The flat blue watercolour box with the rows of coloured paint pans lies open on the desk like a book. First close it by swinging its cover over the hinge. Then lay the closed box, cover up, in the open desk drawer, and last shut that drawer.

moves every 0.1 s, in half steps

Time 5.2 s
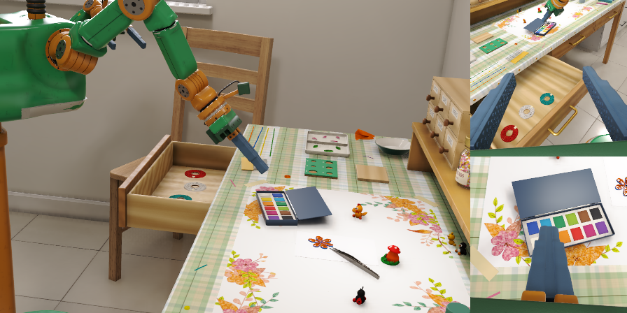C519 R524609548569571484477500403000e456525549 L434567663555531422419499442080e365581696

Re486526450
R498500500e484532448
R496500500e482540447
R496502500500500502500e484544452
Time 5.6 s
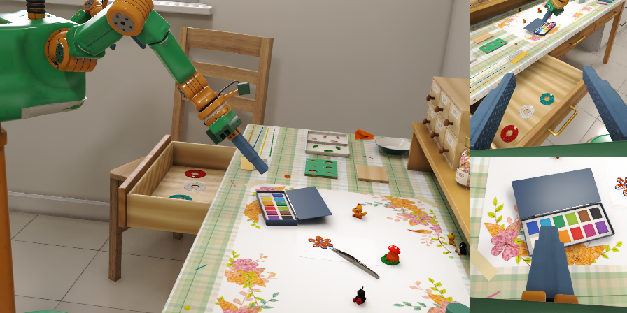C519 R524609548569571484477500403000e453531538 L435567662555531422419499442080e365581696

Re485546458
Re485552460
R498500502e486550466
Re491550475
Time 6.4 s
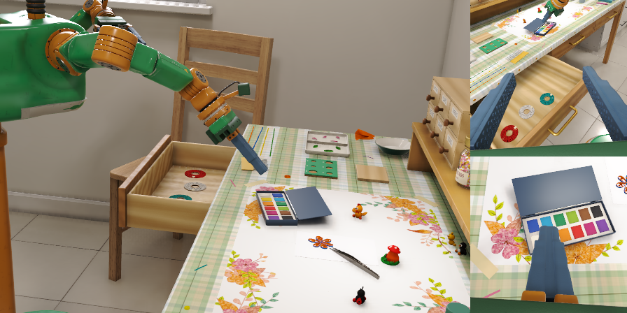C519 R524610548569571484477500403000e448546528 L435567662555531422419499442080e365581696

R500510502
R501522504
R505538507
R507548509
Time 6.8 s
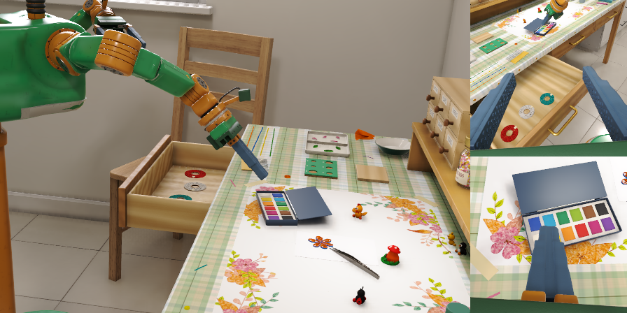C519 R525614549569571484477500403000e450549528 L434567662555531422419499442080e365581696

R507546507
R503536504
R492520499500504500500
R481508494500510500500
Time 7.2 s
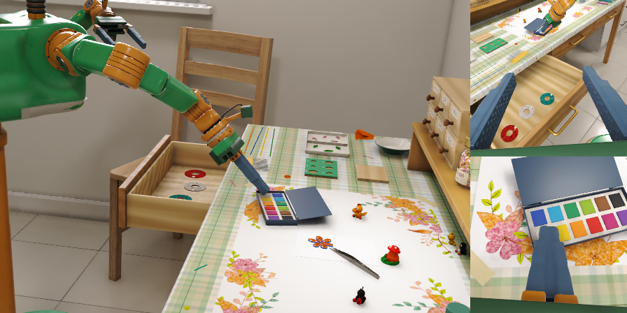C519 R526622550569571484477500403000e453554530 L435567662555531422419499442080e365581696

R465502488500518500500
R452500482500526498500
R445498475498532500500
R443500471498532500500
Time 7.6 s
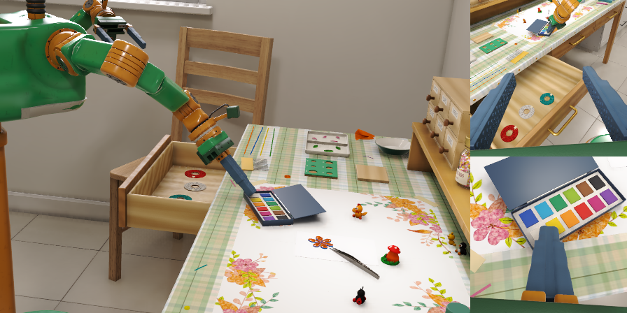C519 R517622547565570472460500408000e452553529 L434567662555531422419499442080e365581696

R455500474500526500500
R468500480500518502500
R483500490500510502500
hold
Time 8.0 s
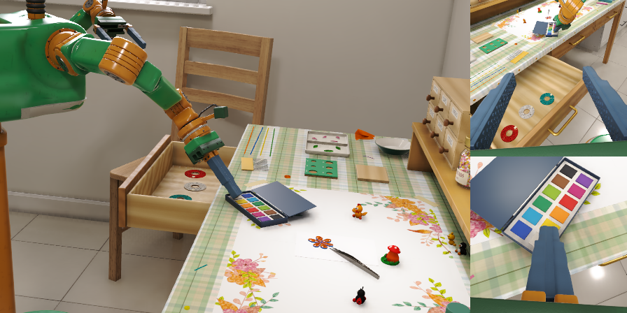C519 R511622543561571463448500415000e452552529 L434567662555531422419499442080e365581696

R498500500
hold
hold
R500494504500502500500
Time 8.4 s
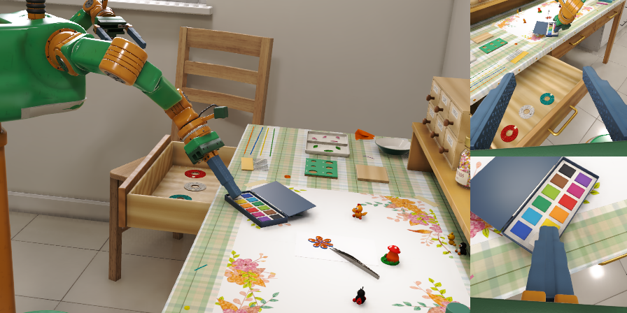C519 R511622543560571463448500415000e452552529 L435567662555531422419499442080e365581696

R501486510500504500500
R507478525498510498500
R517472538498518498500
R526476552498526498500
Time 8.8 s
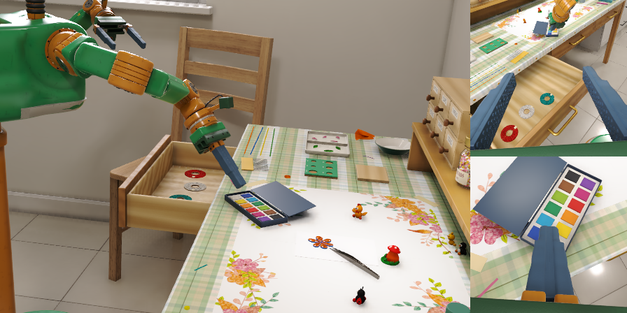C519 R513617548557570457440500420000e455558531 L434567662555531423419499442080e365581696

R531484560498532498500
R532492566496536498500
R534496567496536498500
R532498564497534496500
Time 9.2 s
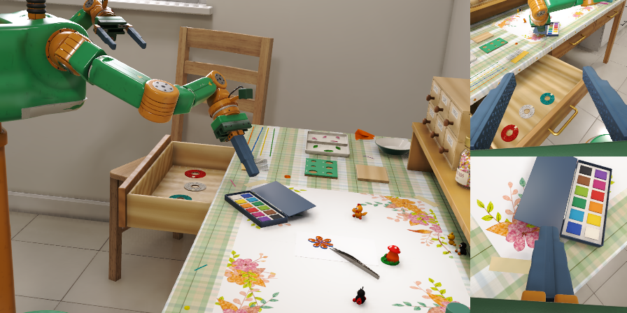C519 R521616561544569442421499438000e466576550 L435567663555531423419499442080e365581696

R529498558497530496500
R523498545497522496500
R514498530499512496500
R508498515499506496500
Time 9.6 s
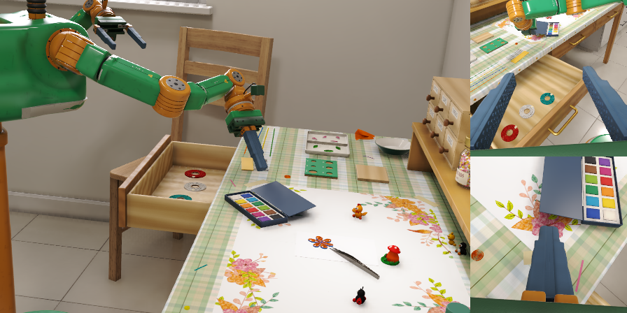C519 R525616569536567435413499451000e470577569 L435567663555531423419499442080e364581696

hold
hold
R498500498
R498502498
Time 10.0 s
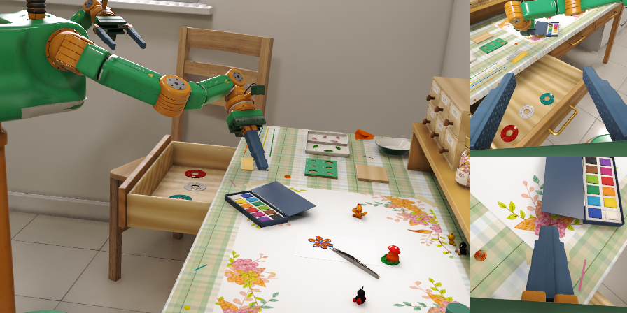C519 R526616570536567435413500451000e471577570 L434567663555531422419499442080e364581696

R503510494
R506518487
R513530479502498500500
R515536474
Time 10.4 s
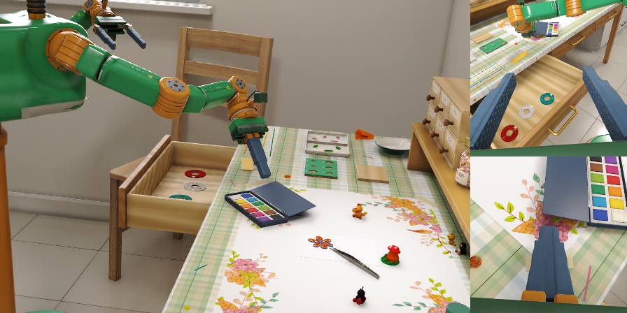C519 R528620567536567435413500451000e470578570 L434567663555531422419499442080e364581696

R516530472
R513518473500498498500
R511508479
R506500485
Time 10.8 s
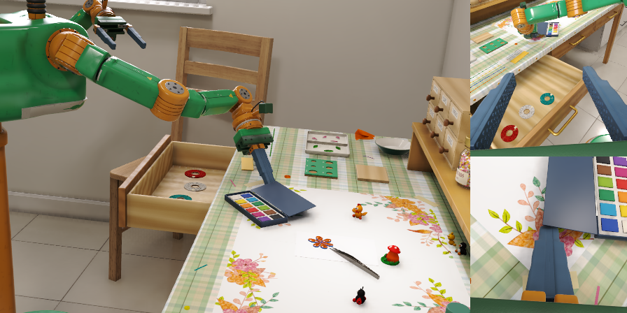C519 R531624562537567436413500450000e470579568 L434567662555531422419499442080e364581696

R499488490
R493478493
R487468490
R479462487
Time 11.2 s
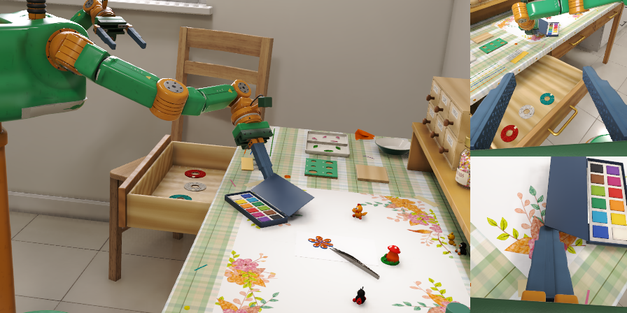C519 R530619560538567436414500450000e470578565 L435567663555531422419499442080e364581696

R474460483
R471462476
R469470470e495482459
R468480464500502502532
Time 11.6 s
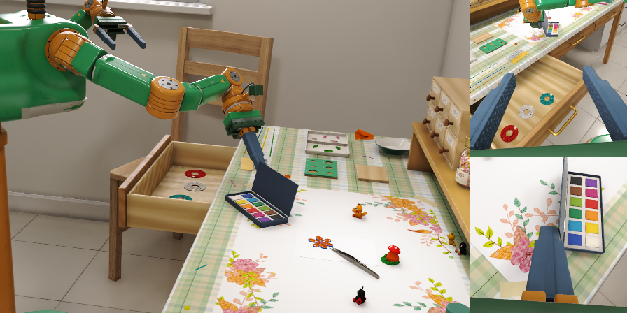C519 R524612555538567436414501449000e469575556 L434567662555531422419499442080e365581696

R467492458504502502500
R467500454504502502540
R470506452504502502540
R476510453503502504539
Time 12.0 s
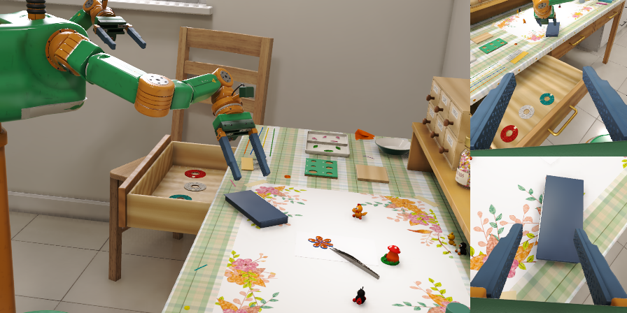C519 R518613546537569438414501449072e464571545 L434567662555531422419499442080e365581696

R481510461503502504500
R485506474
R492502487
hold
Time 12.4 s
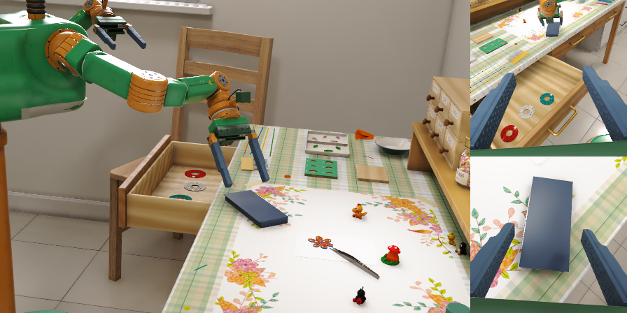C519 R516614541536571439413500450080e462568539 L435567662555531422419499442080e365581696

hold
hold
R501506494
R504514486500502500500
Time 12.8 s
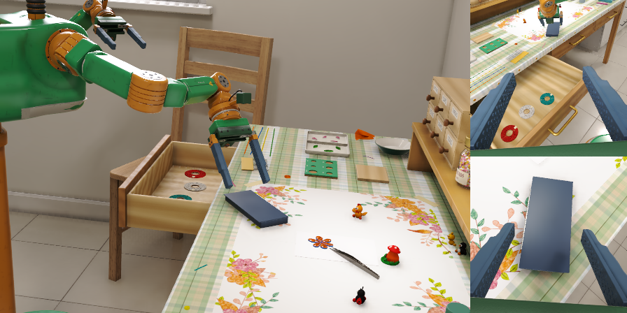C519 R516615541535571439413500450080e462568539 L434567662555531422419499442080e365581696

R507524479500504500500
R509530477
R509532479500502500500
R506528485
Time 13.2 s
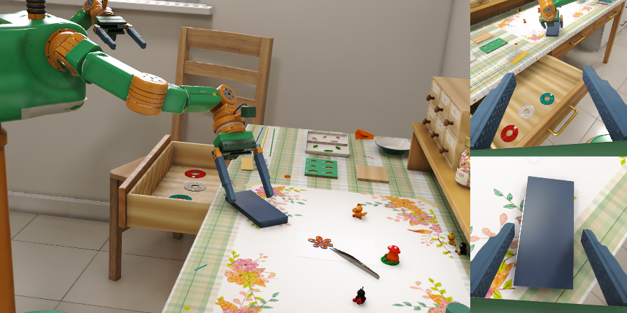C519 R519621536533571438412500452080e461570540 L435567662555531422419499442080e365581696

R503520490
R501512494
R499504496
hold
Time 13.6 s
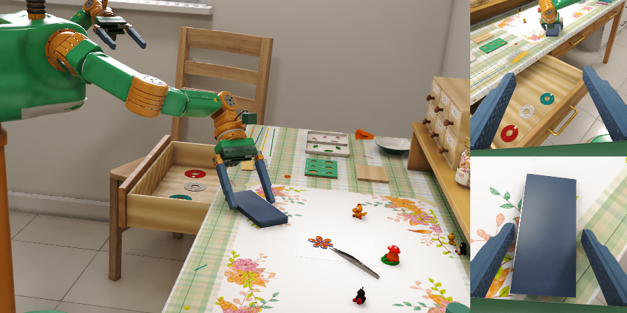C519 R519624535534571438412500452080e461571540 L435567662555531422419499442080e365581696

hold
R498500502500500500476
hold
hold
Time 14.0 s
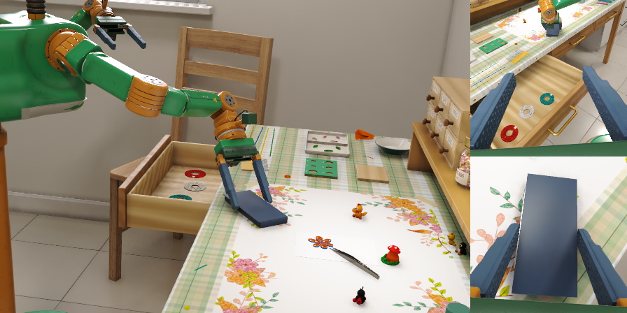C519 R519624535534571438412500452067e461571540 L435567662555531422419499442080e365581696

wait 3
R495490505
R492478515502496500500
R482462532500492498500
R470452551500490500500
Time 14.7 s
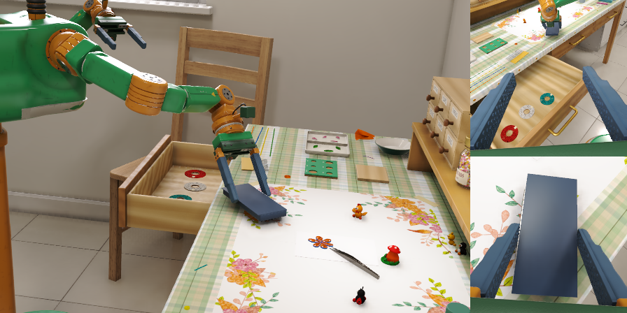C519 R518620539536571439414500449067e461569539 L435567662555531422419499442080e365581696

R455454567500488500500
R446464576500484502500
R449480570500484502500e514502520
R456492561500488502500e521484525
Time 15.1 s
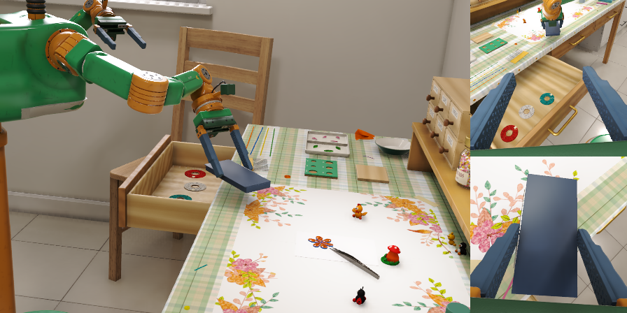C519 R508612553542571443420501440067e462569540 L434567662555531422419499442080e365581696

R459496555500490500500e527464530
R452498561500486500500e530456536
R443502571500484502500e534458553 Le500500500
R438506579500482502500e537464573
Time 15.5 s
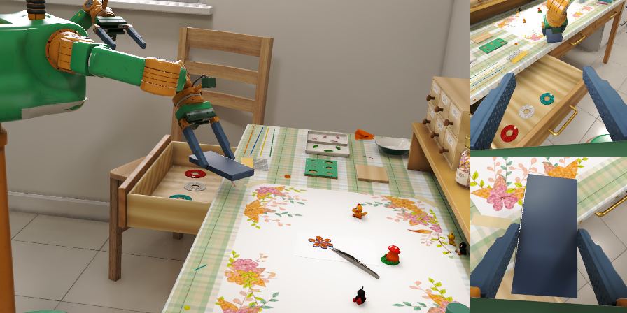C519 R498613567548571448426501433067e468561548 L435567662555531422419499442080e365581696

R437508585500478500500e533470589 Le502498500
R439512587500474500500e526480600
R439514589500470502500e519480607
R445516588501466504500e505480609
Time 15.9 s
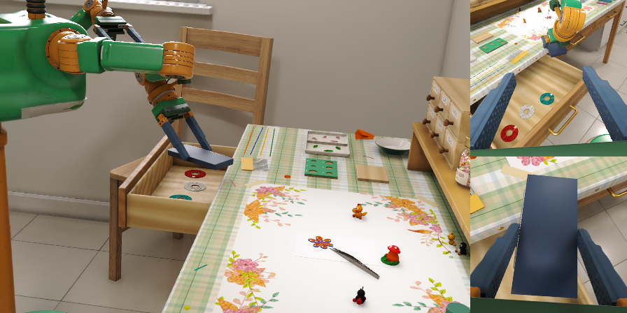C519 R487615582556570455437501422067e474557569 L435567663555531422419499442080e364581696

R454520581501464504500e494486598
R463524572502464502500e490500579
R474530559502464502500e489512557
R484538550502462502500
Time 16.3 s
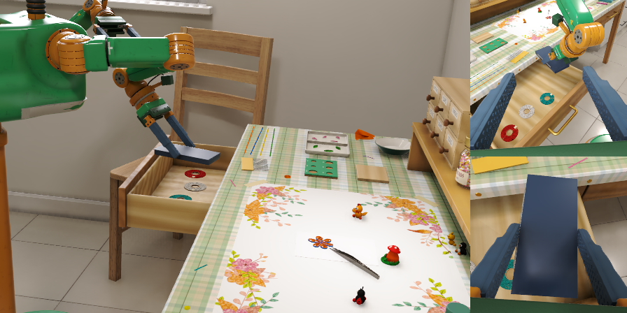C519 R478620600566570473462500408067e473556586 L434567663555531422419499442080e364581696

R491542539502462502500
R496548530502464500500
R501552522502464500500
R502546516502470502500
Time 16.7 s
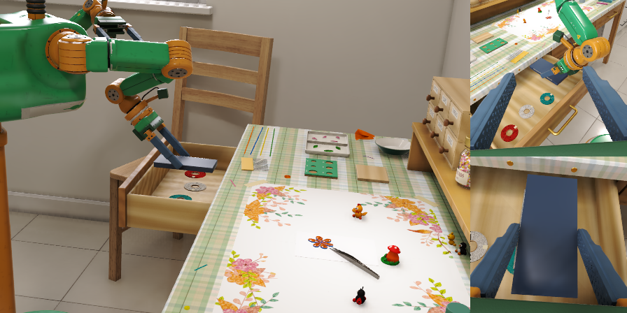C519 R478630607570570490487500401067e471561590 L434567663555531422419499442080e364581696

R501534508500478502500
R500518504500486500500
R500508500
hold
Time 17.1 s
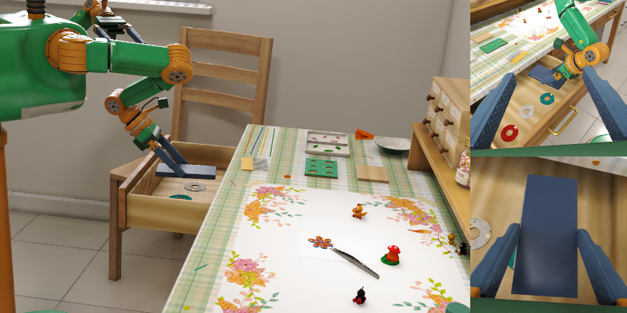C519 R478635608571571499498500400067e471563589 L434567663555531422419499442080e364581696

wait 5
R500500498
hold
hold
R500500498500502500500
R505510489500506500500
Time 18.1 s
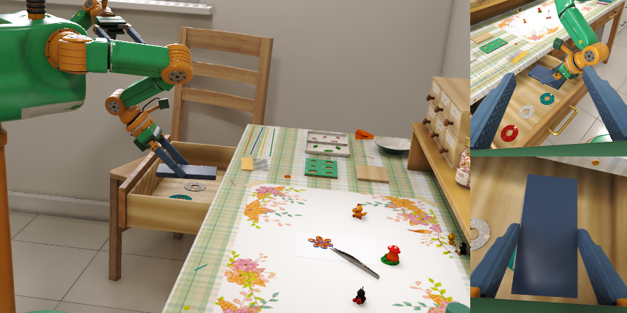C519 R478635608571571498498500400067e472563589 L434567663555531422419499442080e364581696

R515522478500510500500
R527540461500516500500e506524467
R539554448502520500500e505540444
R545562447502520500500e500550434
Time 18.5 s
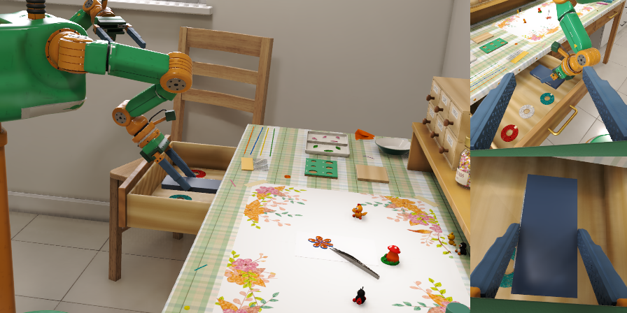C519 R484643601570571491487500401067e472569583 L434567663555531422419499442080e364581696

R546562453500518500500e494550437
R536552466500512500500e489542456
R525542479500506500500e489532472
R511528491e492524485
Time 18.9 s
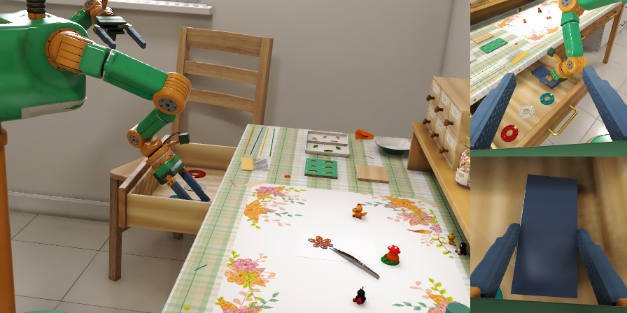C519 R492654594569571484477500403067e471577573 L434567663555531422419499442080e364581696

R502516498e493518493
R500506500
hold
R498500498500502500500
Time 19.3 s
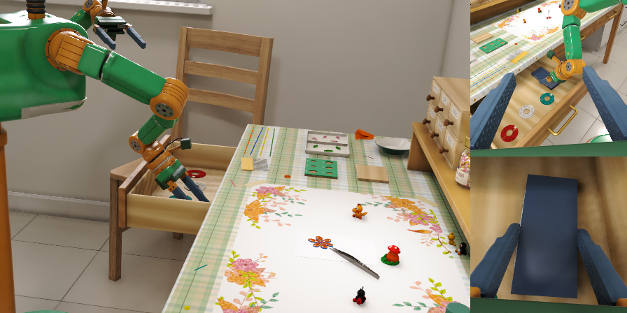C519 R493656594569571484477500403067e470580572 L434567663555531422419499442080e364581696

hold
hold
R498502500
Re497506494
